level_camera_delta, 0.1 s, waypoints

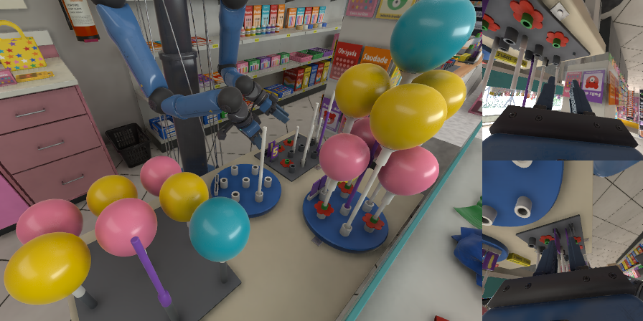R 67 447 679, 43 86 27, -53 0 85, 24. L 196 434 859, 81 58 -12, 15 0 99, 30. Base. Camera 1314, 1 62 79, 100 -1 0

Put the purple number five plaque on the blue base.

R540501504500499500500 L500500499500501500500 B500501500
